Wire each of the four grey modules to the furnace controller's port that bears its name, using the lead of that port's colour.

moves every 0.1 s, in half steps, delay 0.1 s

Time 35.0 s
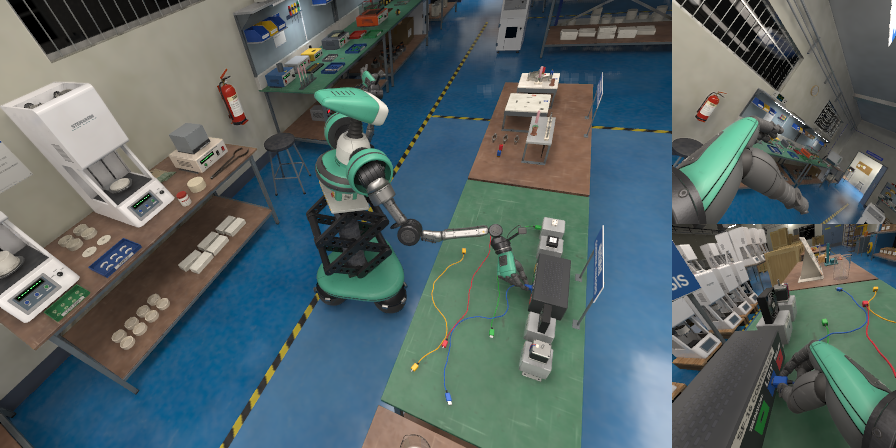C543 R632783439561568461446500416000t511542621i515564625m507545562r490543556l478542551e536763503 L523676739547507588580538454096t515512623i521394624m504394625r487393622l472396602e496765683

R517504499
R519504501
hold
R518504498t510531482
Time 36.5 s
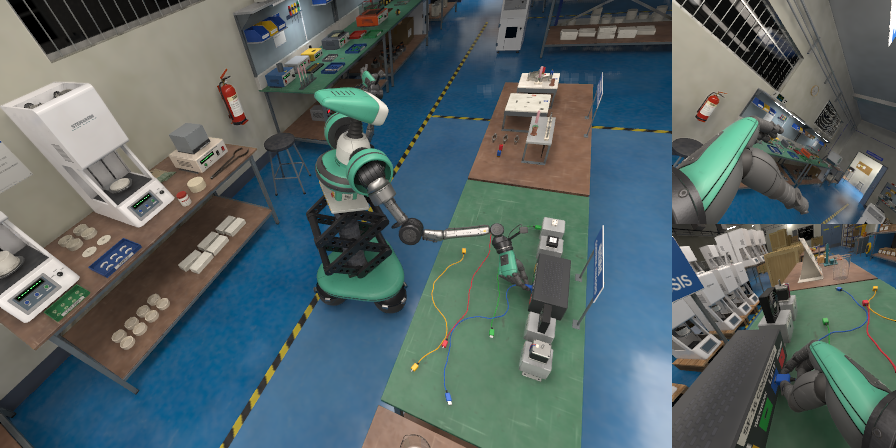C543 R633783439561568460445500416000t509546619i514569626m507545562r490543556l478542551e537762504 L523676739547507588580538454096t515512623i521394624m504394625r487393622l472396602e496765683

R523506501499496497500
R523506498
hold
hold
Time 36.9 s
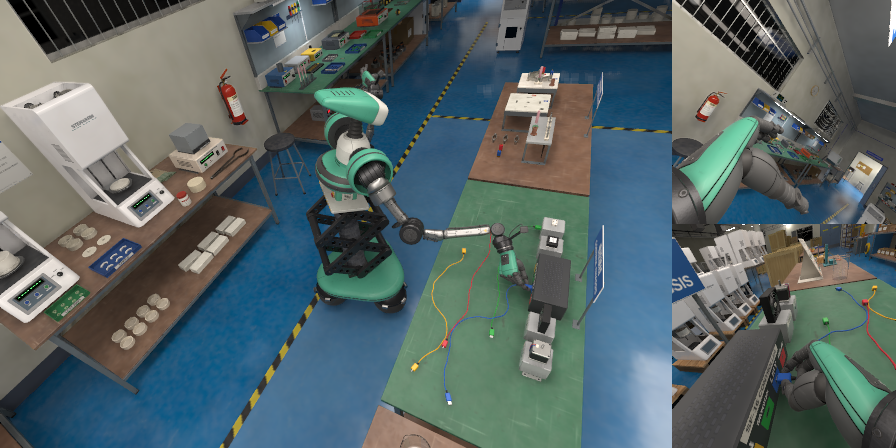C543 R634783440561567459445500417000t509549618i514571626m507545562r490543556l478542551e538762504 L523676739547507588580538454096t515512623i521394624m504394625r487393622l472396602e496765683

R513506499501494498500t511525485i511448473
R504504501
R502504501
R499504502500494500500
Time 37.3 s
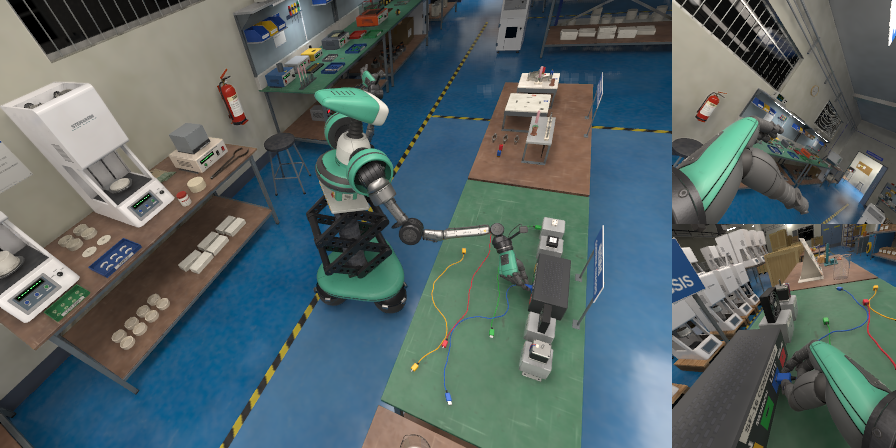C543 R633783440562567460446500416000t509548619i514571626m507545562r490543556l478542551e537763504 L523676739547507588580538454096t515512623i521394624m504394625r487393622l472396602e496765683

hold
hold
Rt509527483
hold
R500500500500500500500
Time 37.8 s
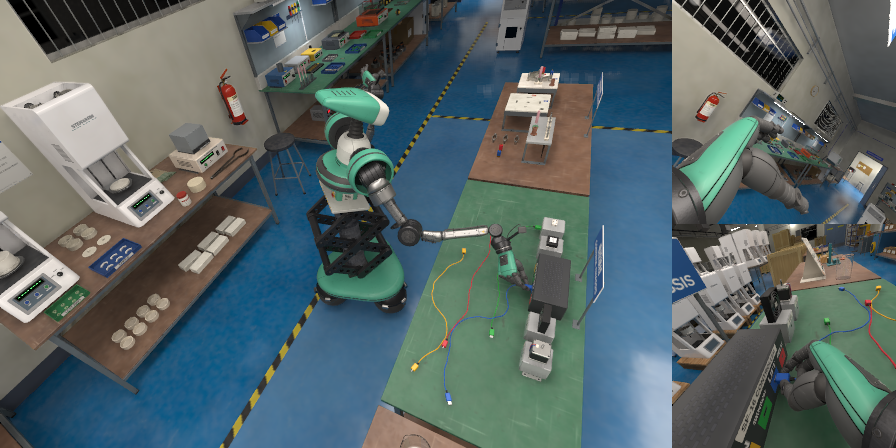C543 R633783440563567460447499415000t510548619i515570626m507545562r490543556l478542551e536763504 L523676738547507588580538454096t515512623i521394624m504394625r487393622l472396602e496765683

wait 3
Rt507524486i508456480
Rt503511495i503480495
Rt500499500i500501500
hold
Rt500499500i499502500
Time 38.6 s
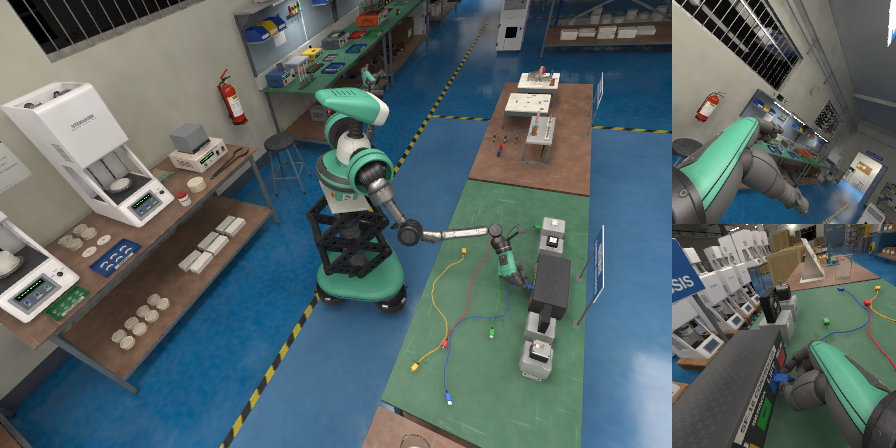C543 R632783440563567460447499415000t510545620i515570626m507545562r490543556l478542551e536763504 L524676738547507588580538454096t515512623i521394624m504394625r487393622l472396602e496765683

Ri500502500
Rt500497500i500503500
Rt500496500i500503500
Rt501495501i500501500m500500501r500500501l500500501
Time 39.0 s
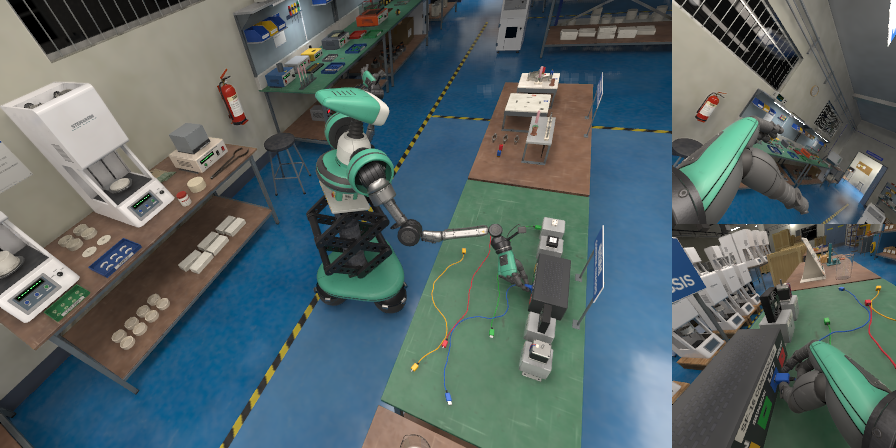C543 R633783440563567461447499415002t510543620i515574626m507545562r490543556l478542551e536763504 L524676738547507588580538454096t515512623i521394624m504394625r487393622l472396602e496765683

Rt502489503i500497499m500499505r500500503l500499504
Rt503488503i500495499m500498507r500497505l500499503
R500500500t503489503i500494500m499498508r500498506l501498505
R502500501503498499500i500496500m499500506r500499503l500500503
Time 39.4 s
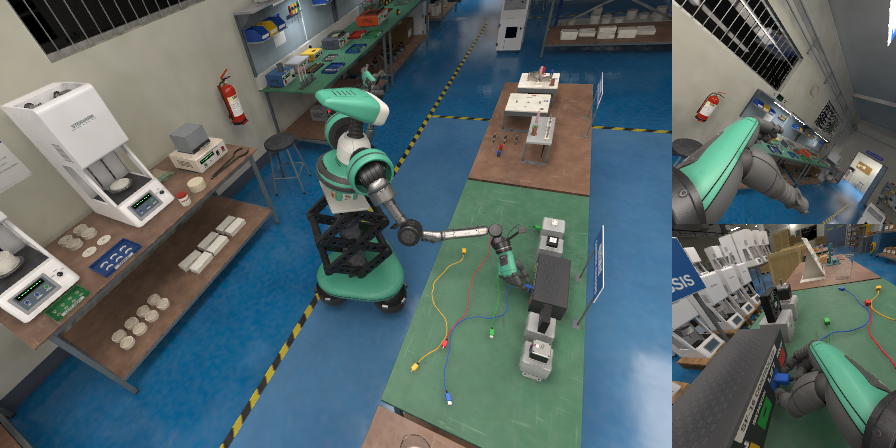C543 R633783440563567460447499415011t513531623i515572625m507543568r490541560l478541554e536763504 L524676738547507588580538454096t515512623i521394624m504394625r487393622l472396602e496765683

R502500501i500496500m500500502r500500502
Rt501499500m500501502r500500502l500500502
Ri501495499l501500501
Rr500500502l501499501
hold
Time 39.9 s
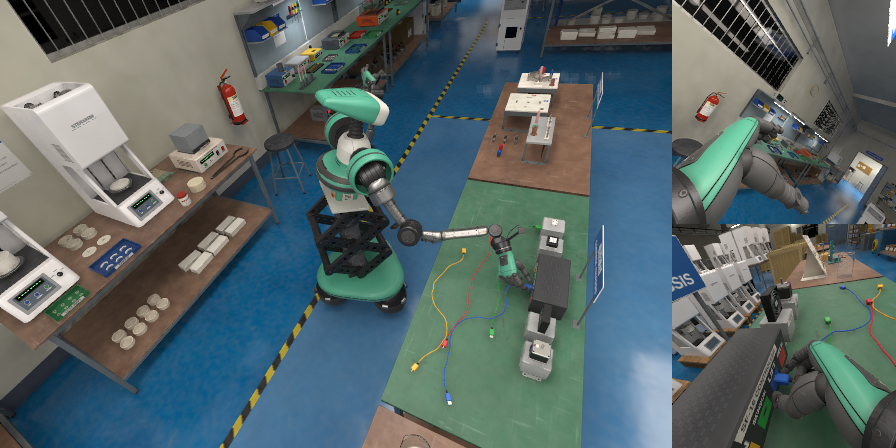C543 R633783440563568462448501415015t514527624i515570626m506543573r490540564l478540558e535763504 L524676738547507588580538454096t515512623i521394624m504394625r487393622l472396602e496765683

Ri500495499
Rt500499500l500500501
R496500502499498502500r500500501
R489500502501496503500m500500501
R487502501501494503500t501499501
R487500501501494503500i501495499
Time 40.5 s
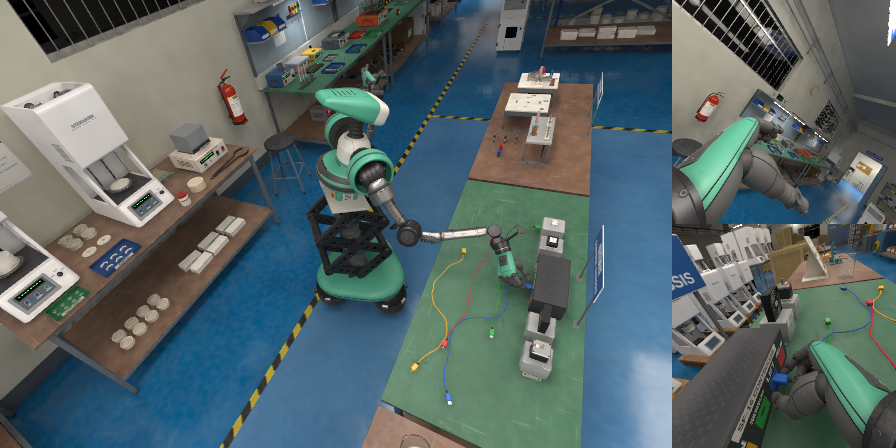C543 R632783440563568463449500414015t514526624i515569625m506544573r490540566l479540559e534764503 L524676738547507588580538454096t515512623i521394624m504394625r487393622l472396602e496765683

R484500502501494503500
R484500502502496501500t500502500i500498500l500499501
R486500500502496501500t500508499i500501500
R487500498501494503500t500506499i499500500
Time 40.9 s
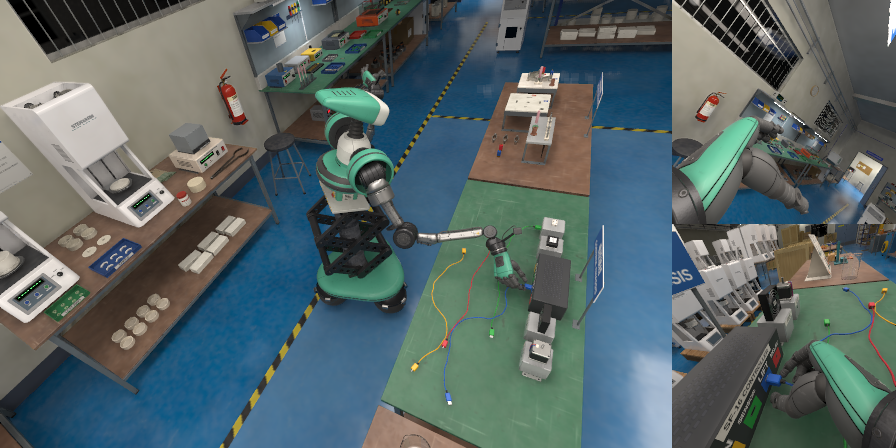C543 R629784440563569466453500412014t515525625i516566625m506544574r490540566l479540559e530765503 L524676738547507588580538454096t515512623i521394624m504394625r487393622l472396602e496765683

R491500499501496503500t501515496i501487496m500500499r500500499l501500498
R496500499t500499500i499500500m500500501r499500500l501500500
Rt500500501i500499501m500500501r500500501
Rt499498502r500500501l500500501
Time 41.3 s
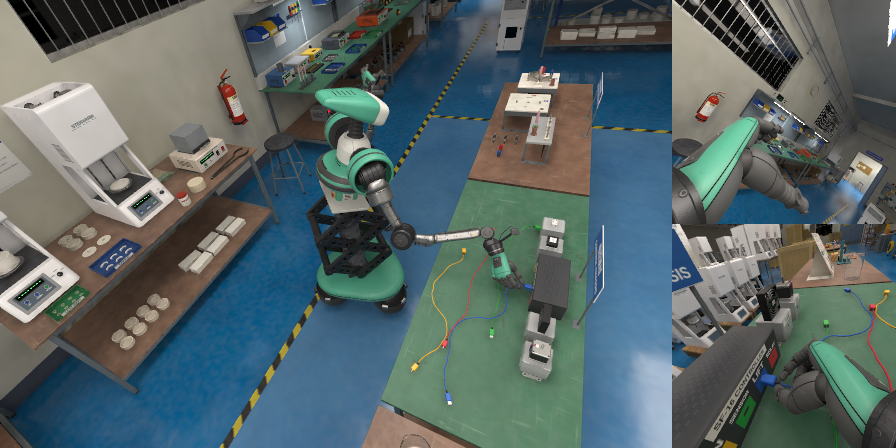C543 R627784440563571468455500411000t516537622i516559623m506543574r490540565l479539559e528766502 L524676738547507588580538454096t515512623i521394624m504394625r487393622l472396602e496765683

Rt500502501i500497501
Rt500503500i501496500
Ri501495500
Rt501515495i502486495m500500498r500500499l500501499
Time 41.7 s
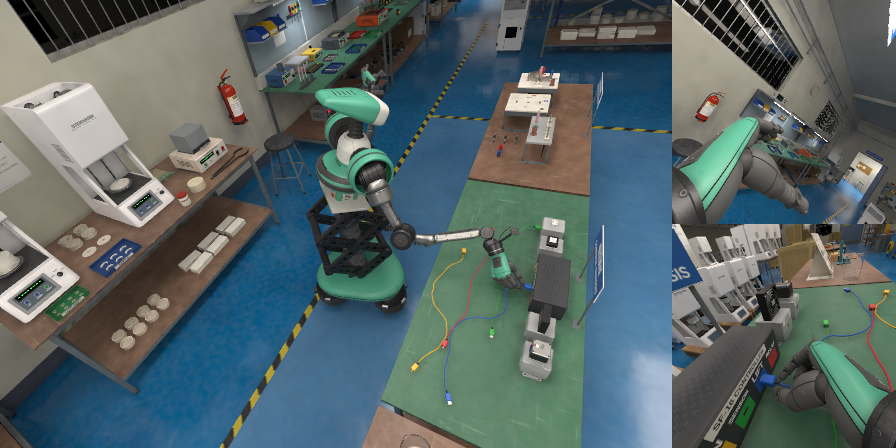C543 R627784440563571468455500411001t515535624i516560626m506543575r490540566l479539560e528766502 L524676738547507588580538454096t515512623i521394624m504394625r487393622l472396602e496765683

Rt500501500i500499500m500500499r499500500
Rt500504499i500495499r500500499l500500499
Rt501509497i502490497m500500497r500500497l500500497
Rt501512495i502487495l501500497
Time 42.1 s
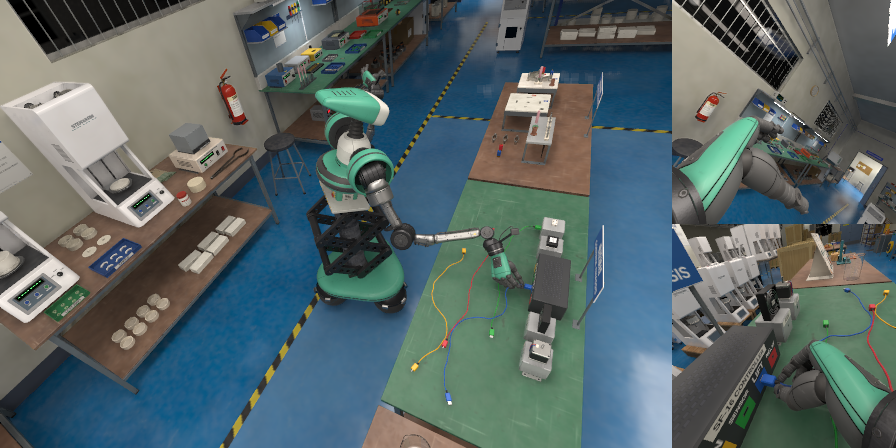C543 R627784440563571468455500411000t515539624i516556625m506544573r490540565l478539559e528766502 L524676738547507588580538454096t515512623i521394624m504394625r487393622l472396602e496765683

Rt501509497i502490497m500500497r500500497
Rt501508497i502492497m500500497r500500497l501501498
R502498501t501506498i501494498m500500497l500500498
R517498499t500505499i500495498m500500497r500500497l500500498
R532496500t500504499i500496498m500500497r500501498l500501498
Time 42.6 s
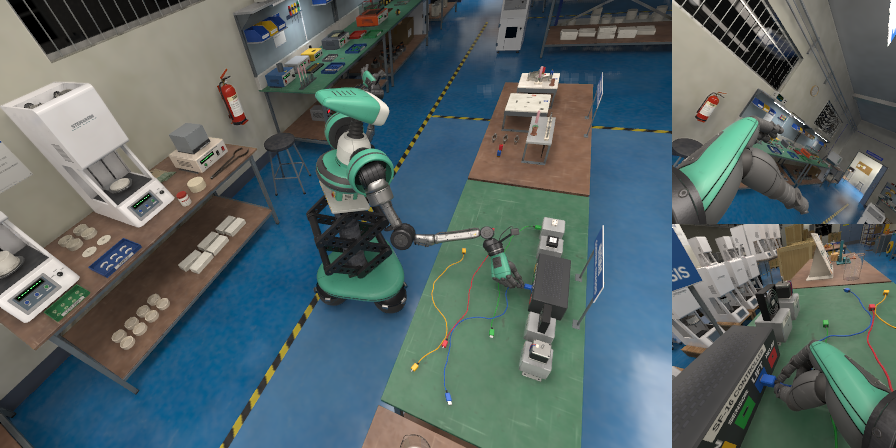C543 R627784440563571468455500411000t515539624i517555625m507544569r490540561l479540555e528766502 L524676738547507588580538454096t515512623i521394624m504394625r487393622l472396602e496765683

R530496498
R527496496r500502499
R528496497t502505498i502490497
R529496496t502510497i502486496m500501499r500501499l500500499
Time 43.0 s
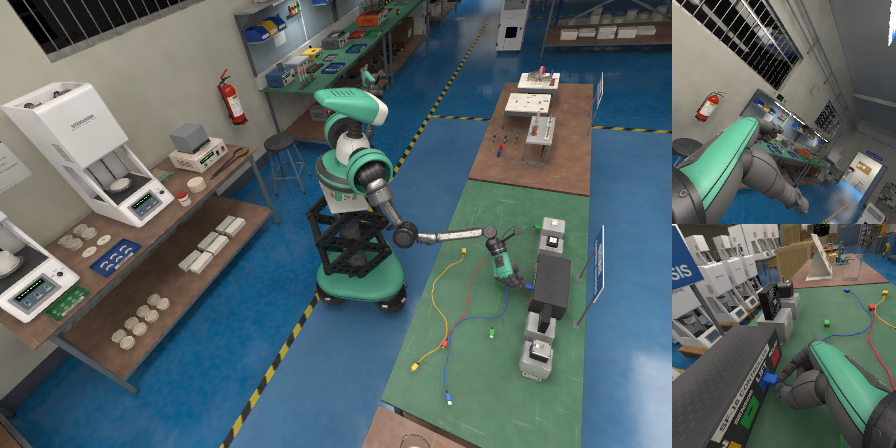C543 R628784440562572467453499411000t514541623i516558625m507544566r490541559l479541553e531765502 L523676739548507588580538453096t515512623i521394624m504394625r487393622l472396602e496765683

R529496496t503512496i503483495m500501498r499501498
Ri503482494l500501499
Rt503509496i503484494m500500498l500501499
Rt502506498i502487496r500501499
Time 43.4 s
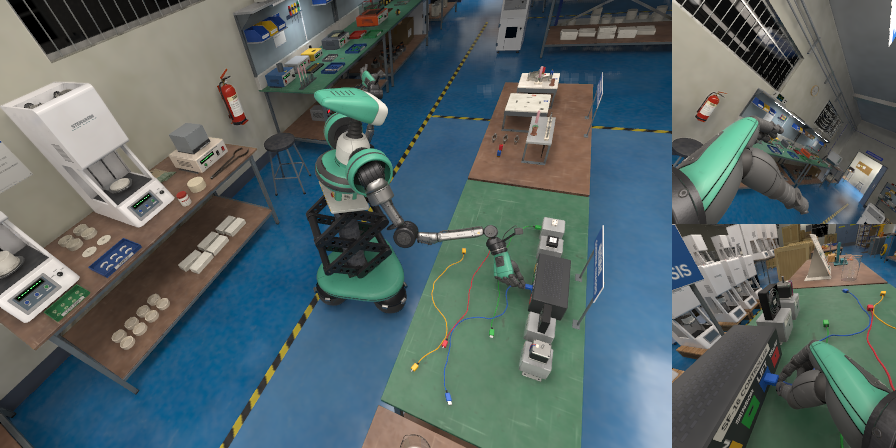C543 R629784440561572467453499412000t514543623i516559625m507545563r490543557l478542552e532765503 L523676739547507588580538454096t515512623i521394624m504394625r487393622l472396602e496765683

R529498496499494494500t502502499i502491497
R520500499
R510502499i502491498m500500501r500500501
R502504501498494496500t502504499i502487497
R498504503t502508497i503485495r500499500
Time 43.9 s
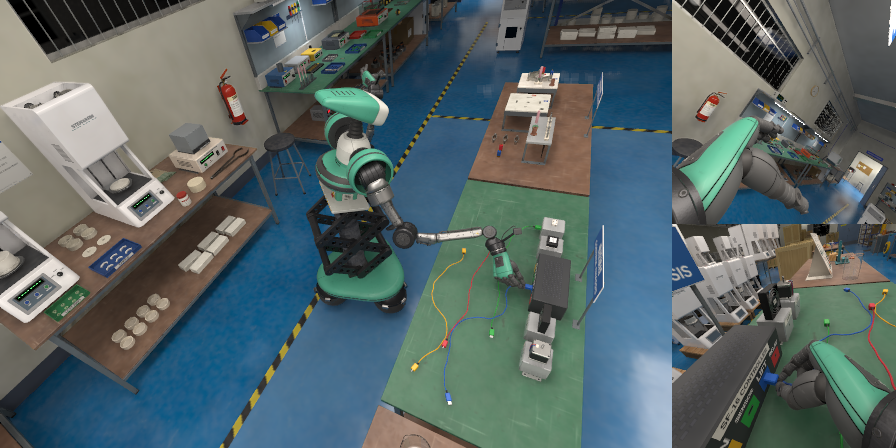C543 R629784440562571467454500411000t515542623i516559626m507545563r490543556l478542551e531765503 L523676738547507588580538454096t515512623i521394624m504394625r487393622l472396602e496765683

R501504503t501506498i502486496r500500499
R502502504t500504499i501489497m500500499
R502502504t500502500i501492498
Rt499501500i501493498m500500501r500500501l501499501
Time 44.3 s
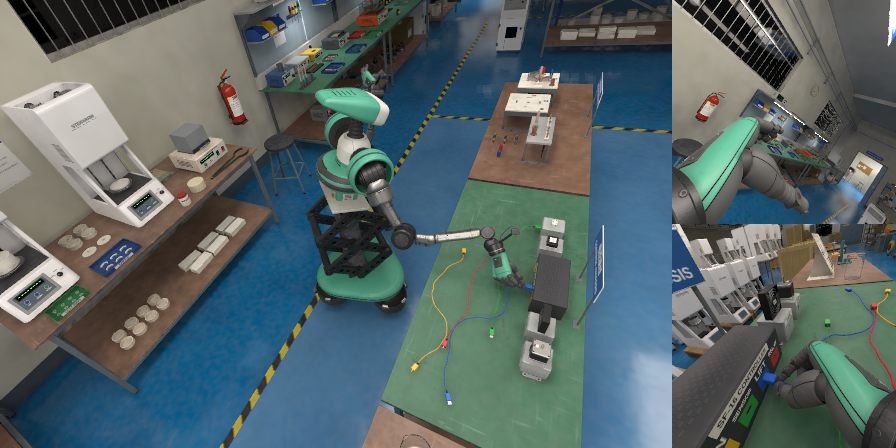C543 R628784440564570467455499411000t516542623i516558626m507545563r490543556l478542551e529766503 L524676738547507588580538454096t515512623i521394624m504394625r487393622l472396602e496765683

Rt499501500i501494498m500499503r500499502l501499502
Rt499500500m500499504r500498502l501499502
Rt499498500i500497499m500499503r500498502l501499502
Rt499491501i500504500m500499503r500499504l501498503
Rt499485501i499510500m500498504l500499505
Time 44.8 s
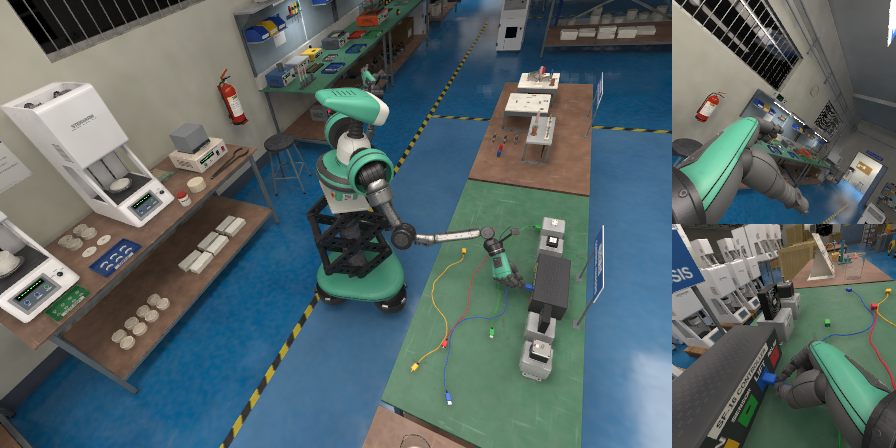C543 R628784440564570467455499411000t516540624i516558626m507544567r490541559l479540553e528766503 L524676738547507588580538454096t515512623i521394624m504394625r487393622l472396602e495765683

Rt500486500i500511499m500498504
Rm499500502r500500502l500500503
Rm499501502r500500502
Rr500500502
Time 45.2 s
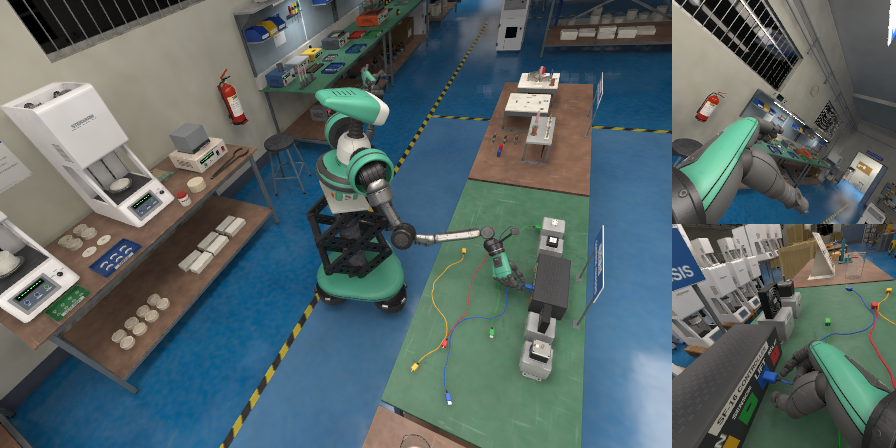C543 R628785441564570468456500410015t515525624i516569625m507542571r490541563l479539558e528766503 L524676739547507588580538454096t515512623i521394624m504394625r487393622l472396602e495765683

Ri499500500m500501502r500500502l500500501
hold
R501500498m500501502
R501498498
R500496500
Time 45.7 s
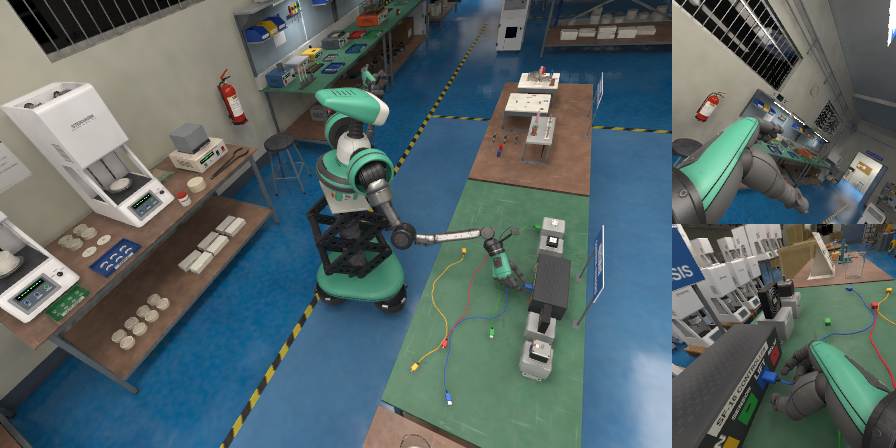C543 R628785441564570468455500410018t515524624i515571625m506543573r490541565l478539560e528766503 L524676738547507588580538454096t515512623i521394624m504394625r487393622l472396602e496765683

R494490506
R485480512500498500500
R480472523501492498500e470508492
R476466532499484497500
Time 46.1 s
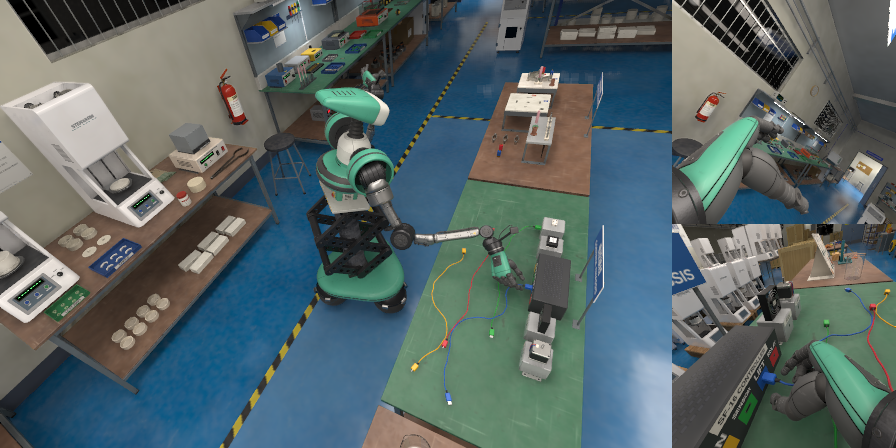C543 R627782442564570468456500410018t515524624i515571625m506543574r490541565l478539560e527767503 L524676738547507588580538454096t515512623i521394624m504394625r487393622l472396602e496765683

R477464545498474496500
R477464559499464494500
R480468569499454494500
R484476574499446494500e422500486
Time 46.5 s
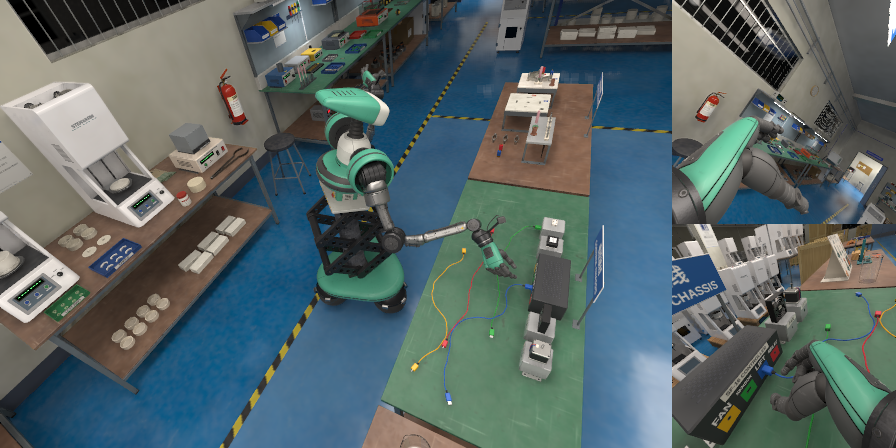C543 R622775452571568480473500404018t515524624i515571625m506543574r490541565l478539560e516770501 L524676738547507588580538454096t515512623i521394624m504394625r487393622l472396602e496765683

R488482576500444493500e424492480
R490486575502442494500
R495492576501442498500
R498494578501442498500
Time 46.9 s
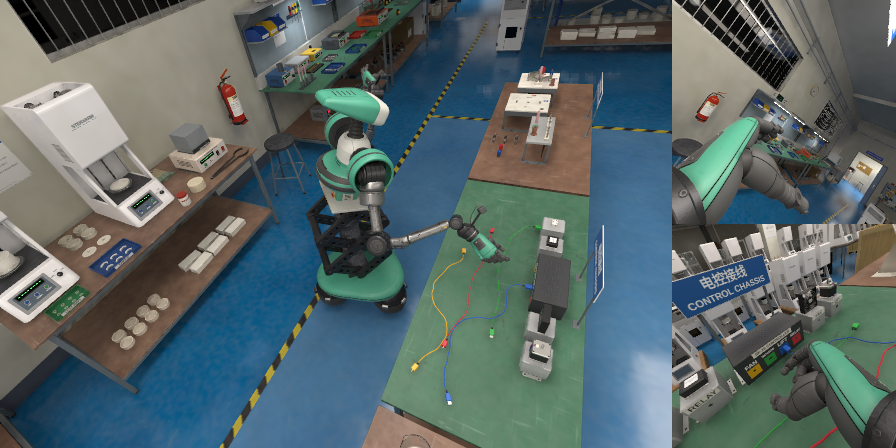C543 R619770469576565510514500401018t515524624i515571625m506543574r490541565l478539560e500769498 L524676738547507588580538454096t515512623i521394624m504394625r487393622l472396602e496765683

R501500578500442500500e464462457
R504506577499442502500e477454448
R506512577498442503500
R508518575497442505500
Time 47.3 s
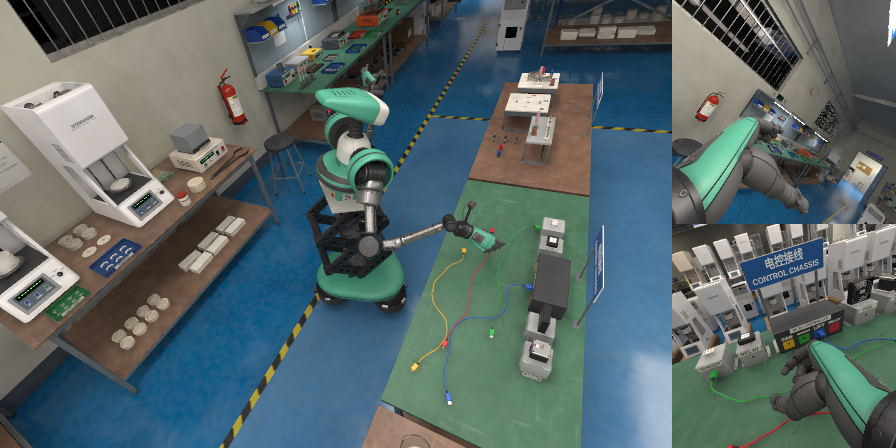C543 R619770488564565541554500416018t515524624i515571625m506543574r490541565l478539560e493761489 L524676738547507588580538454096t515512623i521394624m504394625r487393622l472396602e496765683

R510524567494444506500
R511530556494450506500
R509532540495458504500
R508532524495464504500
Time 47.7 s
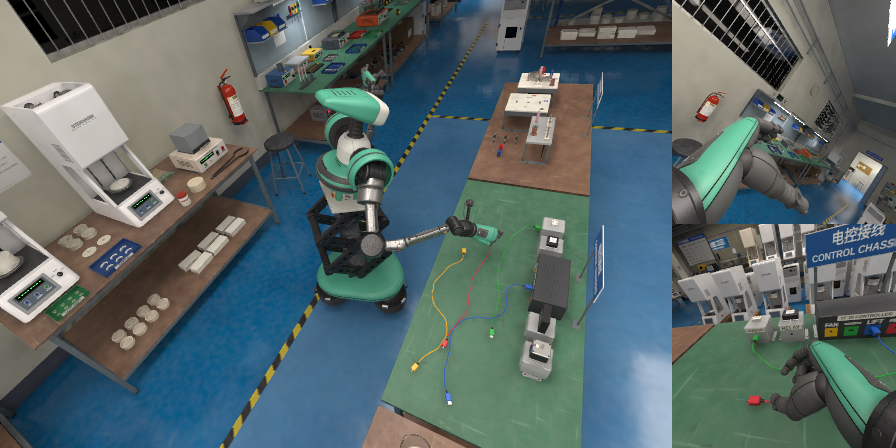C543 R620775504541569560583500444018t515524624i515571625m506543574r490541565l478539560e496751479 L524676738547507588580538454096t515512623i521394624m504394625r487393622l472396602e496765683

R507524512496476502500
R504514505497486501500
R502506501
hold
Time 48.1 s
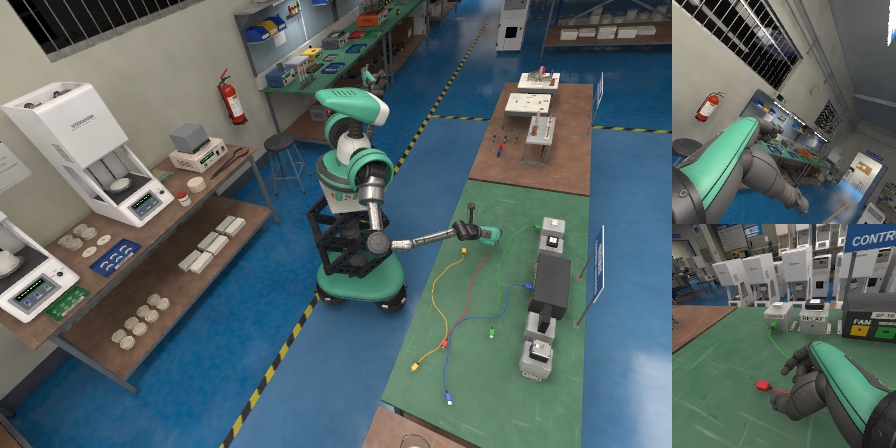C543 R621780508528571564592500460018t515524624i515571625m506543574r490541565l478539560e501745475 L524676738547507588580538454096t515512623i521394624m504394625r487393622l472396602e496765683

hold
R508504510
R514510522
R518516527
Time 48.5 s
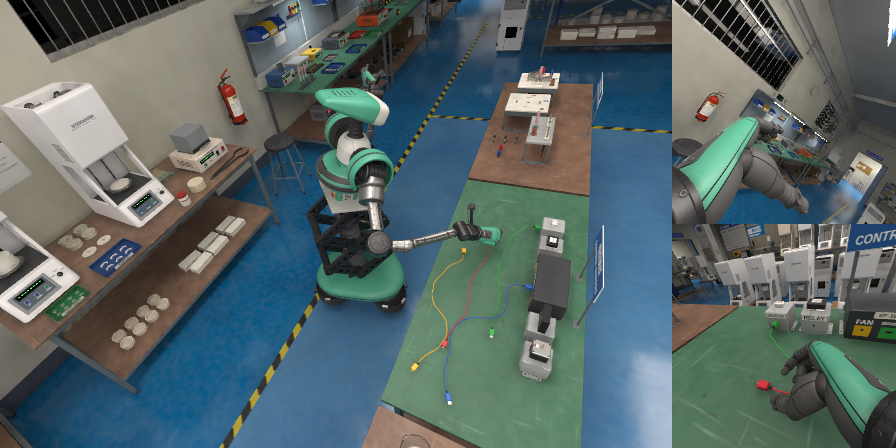C543 R621781508527571565592500462018t515524624i515571625m506543574r490541565l478539560e502746475 L524676738547507588580538454096t515512623i521394624m504394625r487393622l472396602e496765683

R518520527e524500500
R515520524e522500500
R511522519499498502500e516506506
R508520513e512508508
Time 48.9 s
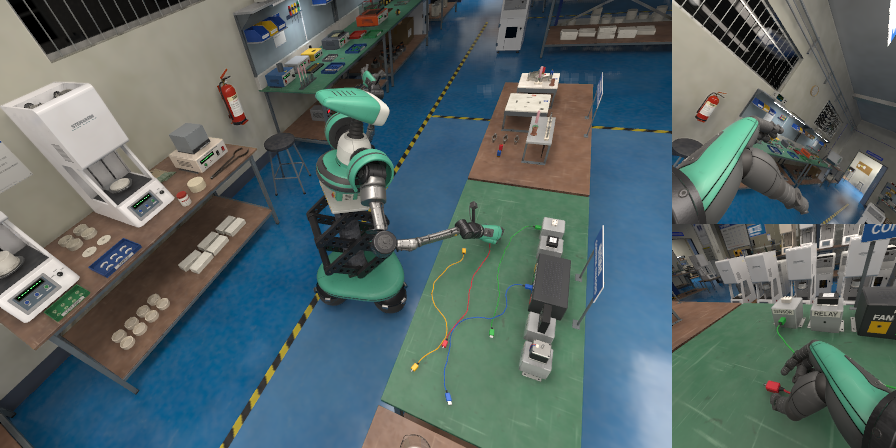C543 R625786514527571565592500462018t515524624i515571625m506543574r490541565l478539560e507746475 L524677738547507588580538454096t515512623i521394624m504394625r487393622l472396602e496765683

R503516507t500502500i500498500e507506504
R499510504t500504500i500496500e502504501
R501506503i500496500e500502500
R502502501498500499500t500503500i500496500
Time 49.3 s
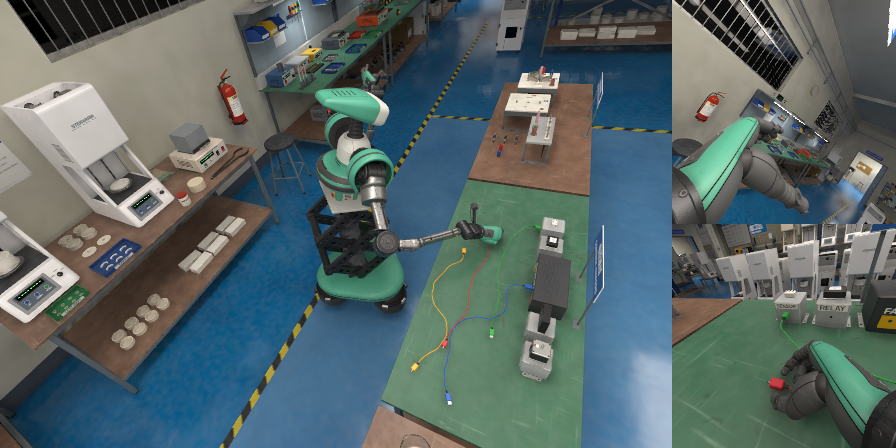C543 R626789516526572565593501462016t515526624i515569625m506543574r490541565l478539560e508747476 L524677738547507588580538454096t515512623i521394624m504394625r487393622l472396602e496765683

Rt500508498i501491498m500500499l501500499
Rt500500501i500499500m500501500l501500500
Rt500505499i500495499m500500499l500500499
Rt502517494i503483494m500500498r500500498l500500498
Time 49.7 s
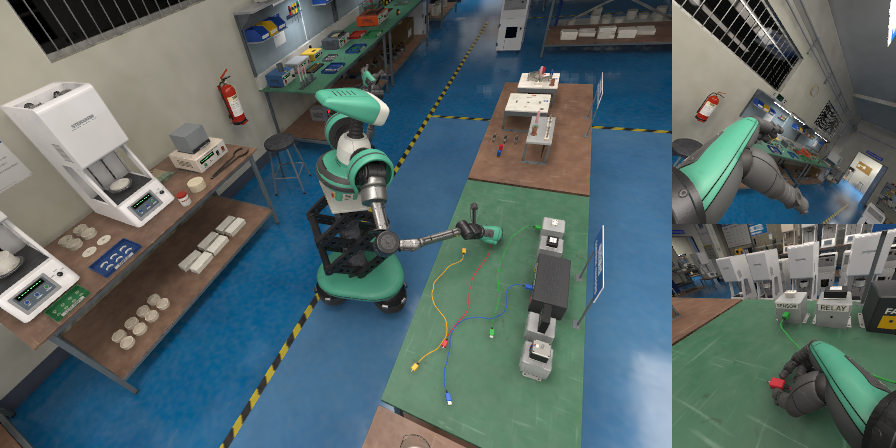C543 R626790516526572564593500462007t515531623i516562624m506544574r490541565l479539559e509747476 L524676738547507588580538454096t515512623i521394624m504394625r487393622l472396602e496765683

Rt500502501i500498501m500500501r500500501l500500501
Rt500504499i500497499m500500501r500500501l500500501
Rt502520492i503481492m500500499r500500499l500500499
Rt505536481i507466481m500500497r500500497l501500497
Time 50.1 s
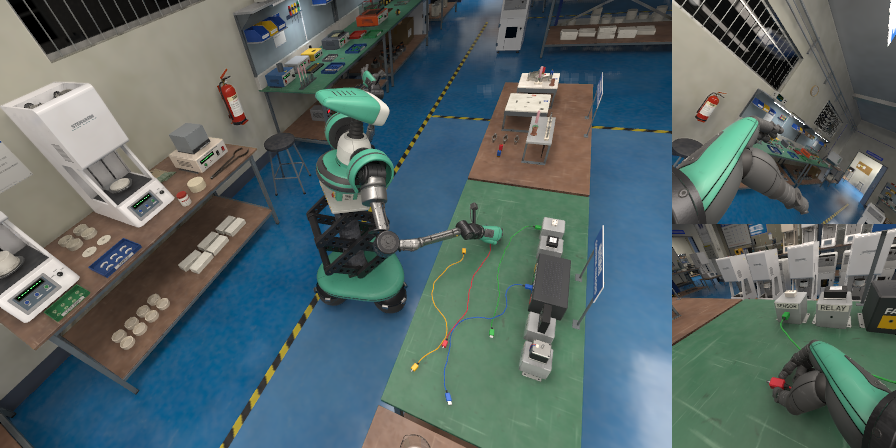C543 R626790516526572564593500462004t515533624i516561625m506544573r490540565l479539559e509747476 L524676738547507588580538454096t515512623i521394624m504394625r487393622l472396602e496765683

Rt505538479i507464478m500500497
Rt506538479i508463477m500500497r500500497l501501497
Rm500500497r500500497
Rm500500497l500500498
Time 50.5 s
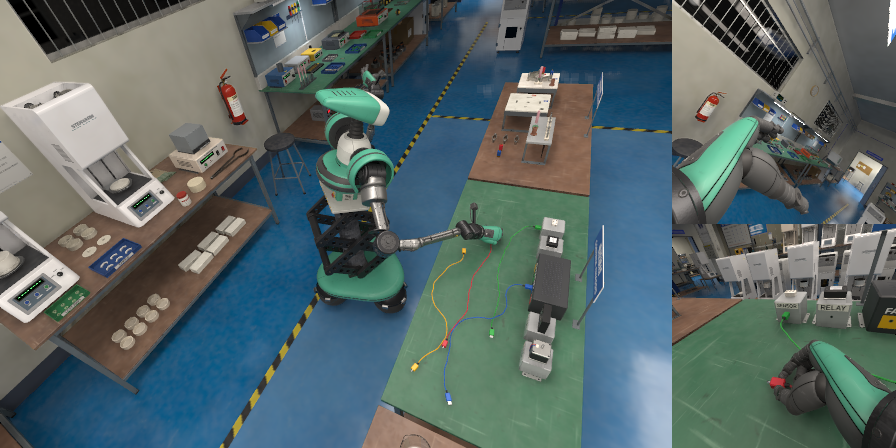C543 R626790516526572564593500462000t515536623i516560624m506544570r490540562l479539556e509747476 L524676738547507588580538454096t515512623i521394624m504394625r487393622l472396602e496765683

Rm500500497r500500497l500500498
R498498499500502500500
R497494501503510499500m500500497r500501497l500501498
R499486502503518499500
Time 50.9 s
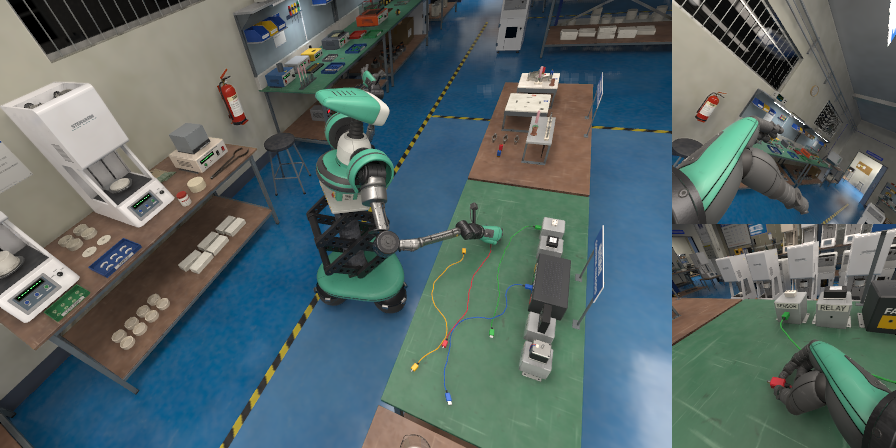C543 R626790516526572564593500462000t515536623i516560624m506544567r490540559l479540554e508748476 L524676738547507588580538454096t515512623i521394624m504394625r487393622l472396602e496765683

R499476502504528498500m500500497l500501498
R498468499506536499500t506537479m500501498r499501499
R501464491507544497500
R506460484505550496500
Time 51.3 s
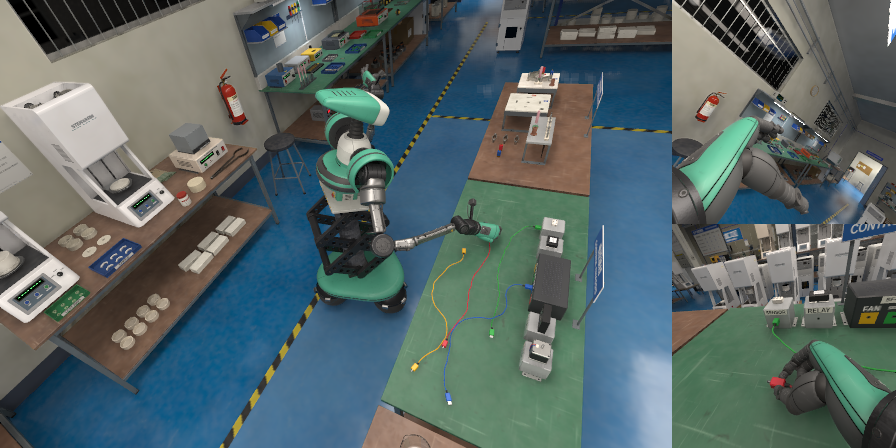C543 R626785516539570560583501444000t515537623i516560624m507544563r490541557l478541551e504756483 L524676738547507588580538454096t515512623i521394624m504394625r487393622l472396602e496765683

R508464477505554496500i508462477r500501499l500501500
R515474471505556496500
R520486467502554497500e531538564
R523494465501554498500e542528559
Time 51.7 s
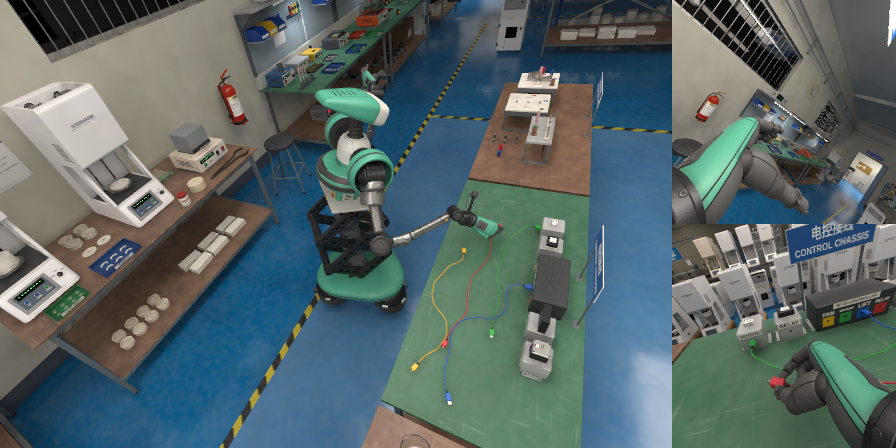C543 R629778510562566542555502417001t515537623i516560624m507545563r490543556l478542551e504769498 L524676738547507588580538454096t515512623i521394624m504394625r487393622l472396602e496765683

R526500465501554498500e551524561
R528506466502554501500e559520559
R530510470501554503500e568510557
R532512471501554503500e574502555
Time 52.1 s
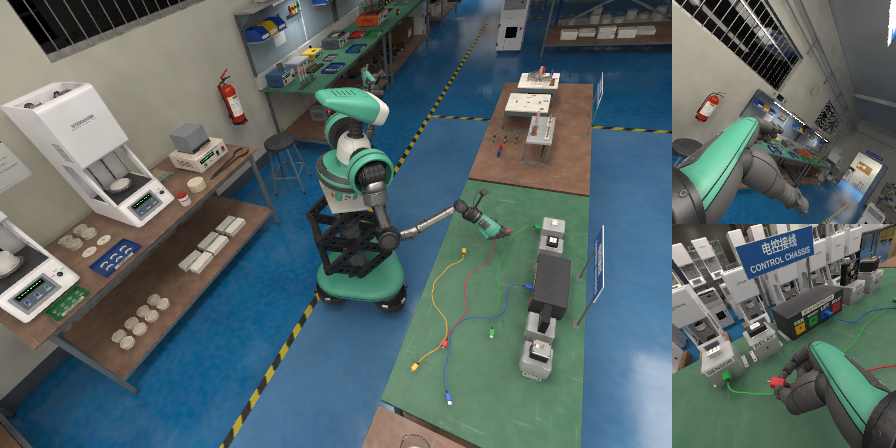C543 R634777502574565519523502403001t515537623i516560624m507545563r490543556l478542551e514774511 L524676738547507588580538454096t515512623i521394624m504394625r487393622l472396602e496765683

R535512473501554503500e579492551
R537512474501552503500
R538512475499550504500
R537512477501546506500
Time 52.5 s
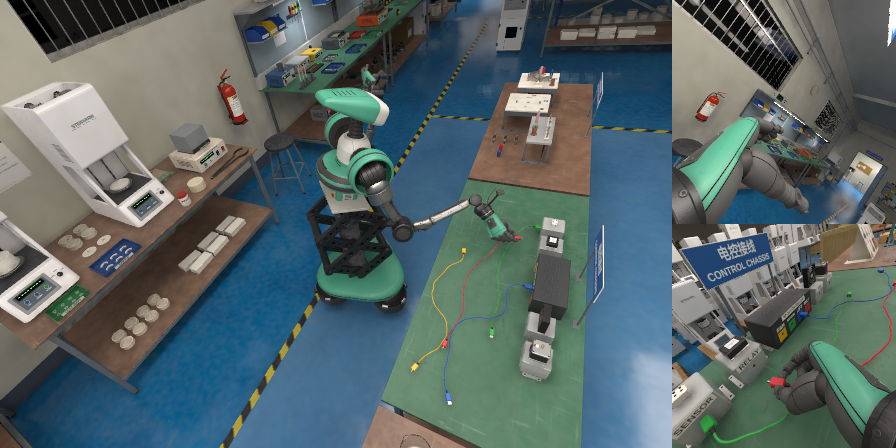C543 R642780494573567486478504402001t515537623i516560624m507545563r490543556l478542551e531773522 L524676738547507588580538454096t515512623i521394624m504394625r487393622l472396602e496765683

R532510481502538504500
R526506486502530501500
R516504491502520501500
R508500496502510501500
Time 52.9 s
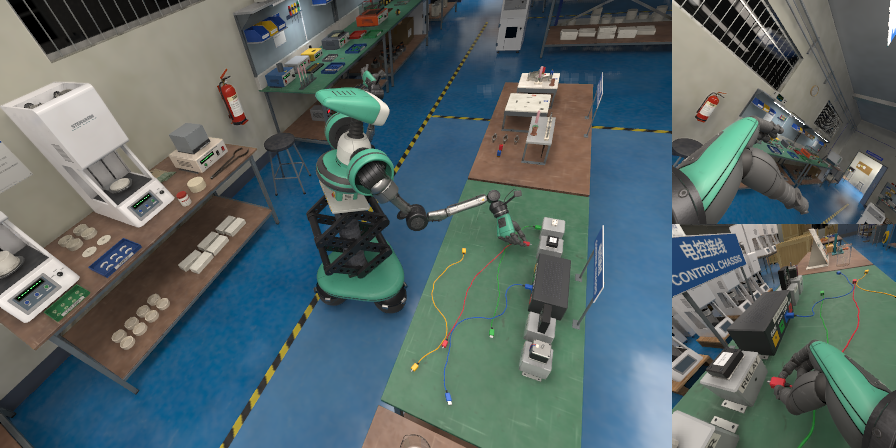C543 R648783489565569468453504412001t515537623i516560624m507545563r490543556l478542551e547765529 L524676738547507588580538454096t515512623i521394624m504394625r487393622l472396602e496765683

R504500498
R504500498
hold
hold
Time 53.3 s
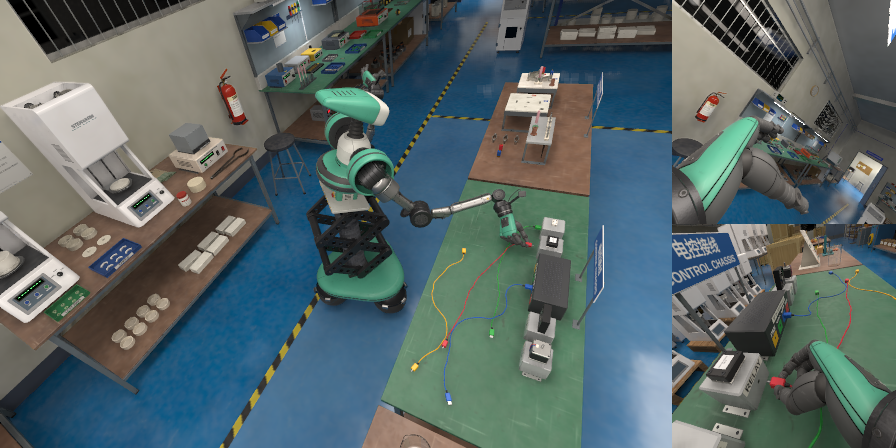C543 R650784488563569464447504415001t515537623i516560624m507545563r490543556l478542551e550763530 L524676738547507588580538454096t515512623i521394624m504394625r487393622l472396602e496765683

hold
R509500497499502502500
R519500493
R517500492499500502500
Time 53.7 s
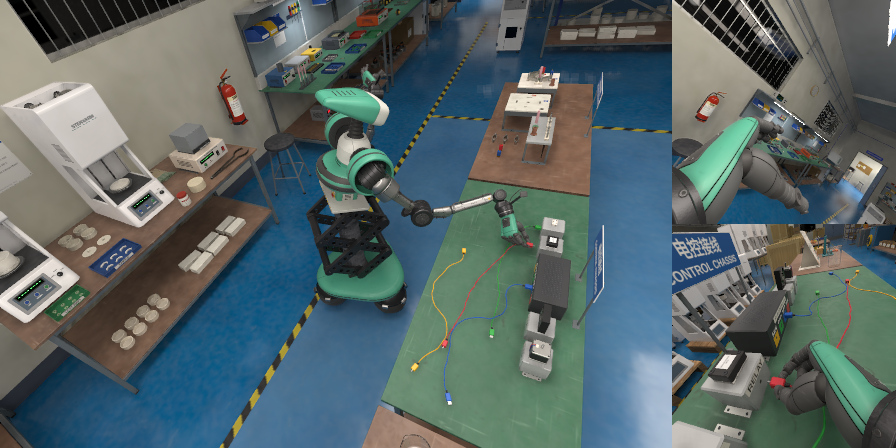C543 R651784488562569463446503416001t515537623i516560624m507545563r490543556l478542551e551762530 L524676738547507588580538454096t515512623i521394624m504394625r487393622l472396602e496765683

R512500493
R511498495
R509498497t507536480i508462477
R509498497
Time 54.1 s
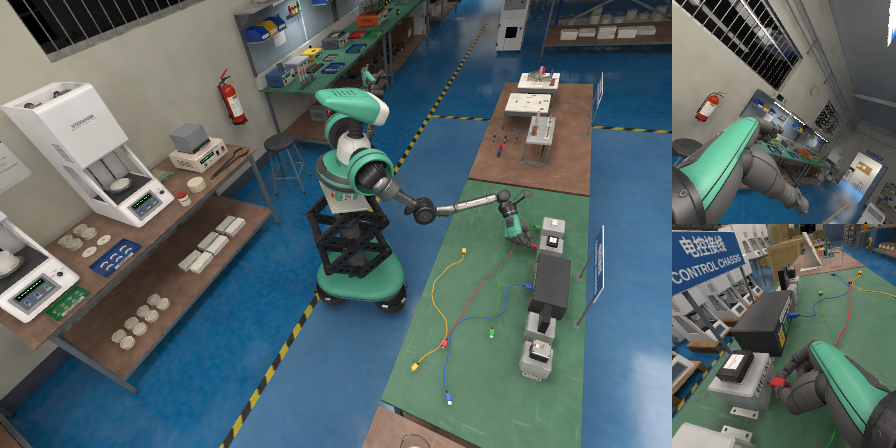C543 R654784487561570463446503416001t514537623i516560624m507545563r490543556l478542551e554759530 L524676738547507588580538454096t515512623i521394624m504394625r487393622l472396602e496765683

R509498497
hold
hold
hold
R511502495
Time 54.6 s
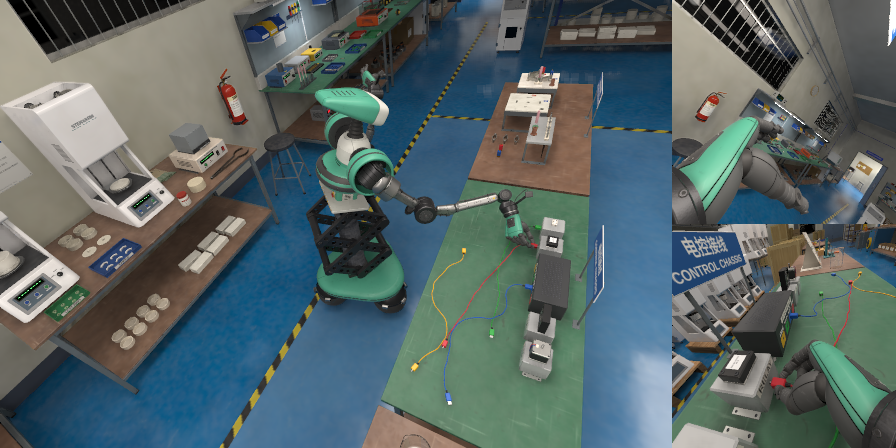C543 R655783486561570463446503416001t514537623i516560624m507545563r490543556l478542551e555758530 L523676739547507588580538454096t515512623i521394624m504394625r487393622l472396602e496765683

R516502494
R516502494499500497500
R516502494
R516502494
